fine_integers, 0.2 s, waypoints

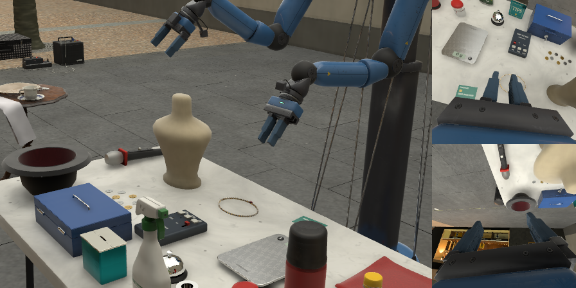R 674 -371 409, 65 -18 -73, 7 98 -19, 94. L 668 172 228, 66 7 -75, 14 -99 3, 25. Camera 1755 1366 762, -57 -75 -32, -80 60 1
67355,-37088,40911,-64,24108,-2568,9400,66830,17152,22800,-29061,-2243,-11021,2478

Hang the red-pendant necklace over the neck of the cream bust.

67252,-38119,41034,63,23645,-2679,9400,66576,16616,20486,-28523,-1164,-12341,2478
